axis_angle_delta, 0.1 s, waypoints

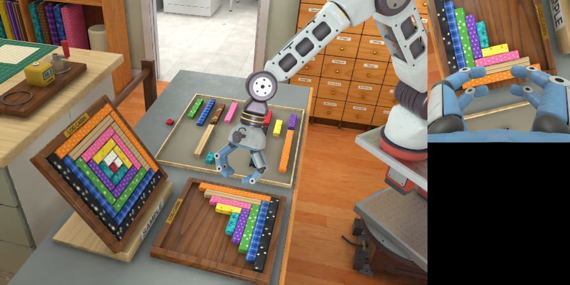R 978 -32 72, 38 23 -90, 54 -84 1, 37, tips 18 -27 131, 18 26 130, -18 26 131, -18 -27 130. Base. Camera 1444 629 758, -42 -70 -58, -87 50 2

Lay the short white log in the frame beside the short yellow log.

position: -3.5 -4.5 -0.1; rotation: 0.00 0.11 -0.99 4.5; gripper: 3.7; thumb: 0.0 0.1 0.0; index: 0.0 0.0 0.0; middle: 0.0 0.1 0.0; ring: 0.0 0.0 0.0
base: 0.0 0.0 0.0
